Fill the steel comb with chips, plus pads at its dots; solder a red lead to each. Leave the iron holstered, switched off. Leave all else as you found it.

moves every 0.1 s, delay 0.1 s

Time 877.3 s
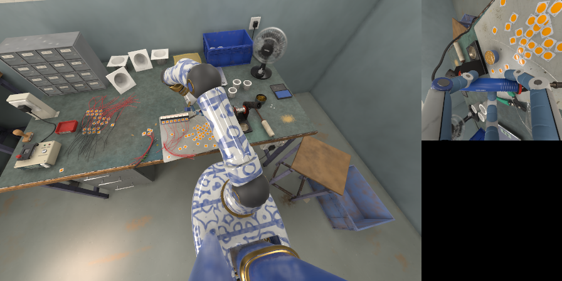C561 R496650383568572489446559560043t500464647i532516647m486509648e495567331

hold
hold
hold
hold
hold
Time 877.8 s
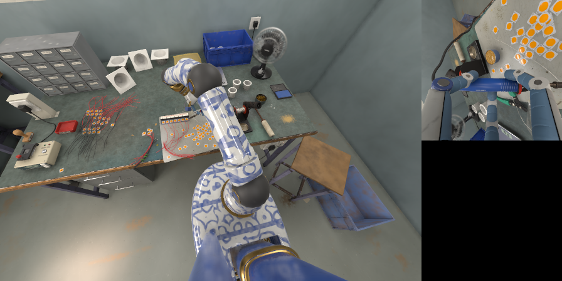C561 R496650383568572489446559560043t500464647i532516647m486509648e495567331

hold
hold
hold
hold
hold
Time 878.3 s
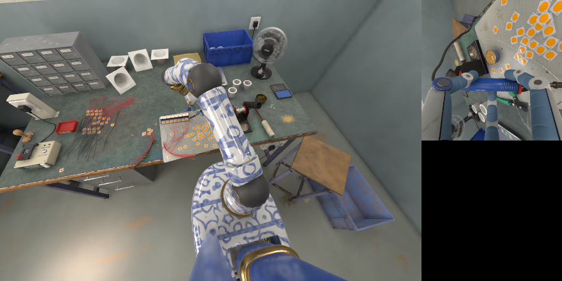C561 R496650383568572489446559560043t500464647i532516647m486509648e495567331

hold
R507491494500505500500
R515483487500510499500
R526478479499515499500
R535478474499518499500
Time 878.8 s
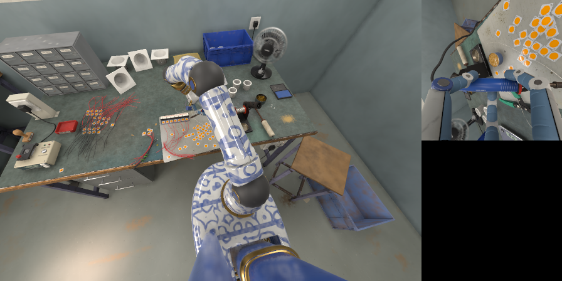C561 R499647380568572485451559564043t500464647i532516647m486509648e497564330

R542480473499519499500
R545484472500520499500
R543491469499524499500
R539496465499529500500
R535501464499533500500
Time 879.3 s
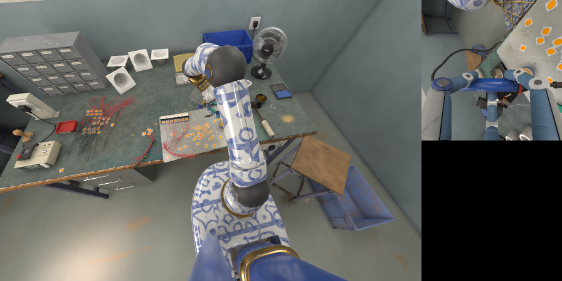C561 R519639365559571462476560576043t500464647i532516647m486509648e509552325

R532504466499534499500
R525510474499527500500
R518516483500518500500
R509515492500509500500
R503511497
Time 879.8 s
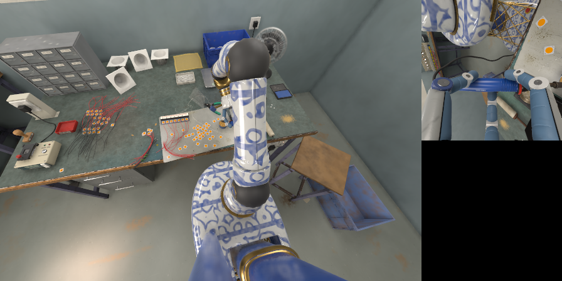C561 R532642349534571438515561578043t500464647i532516647m486509648e520549324

hold
R500501500
hold
hold
hold
